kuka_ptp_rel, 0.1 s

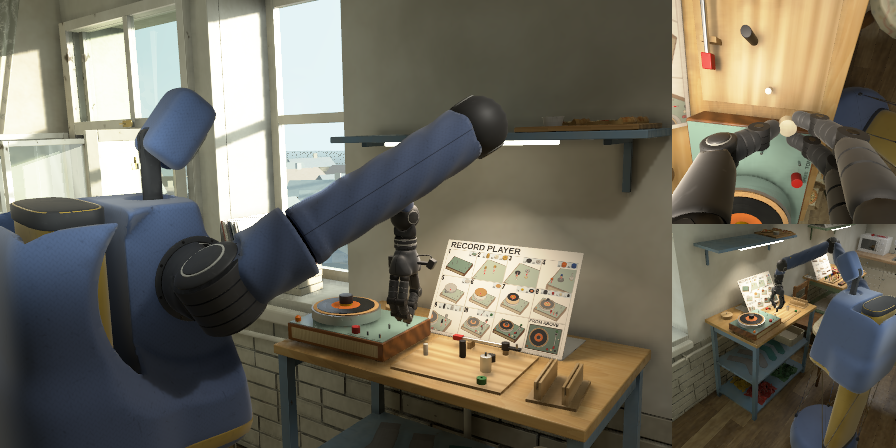R joints 121 21 -117 107 -67 23 -23, 721 -35 130, 1 -1 -100, -95 -30 0, 10, tips 0 -16 176, 15 20 179, -15 14 178. Torso joints 604. Base. Camera -401 -1168 623, 61 78 -15, 78 -62 -3

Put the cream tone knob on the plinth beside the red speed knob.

PTP_REL {A1 -0.23, A2 -1.29, A3 1.15, A4 0.99, A5 0.25, A6 -0.05, A7 2.02}
GRIP(0.0)
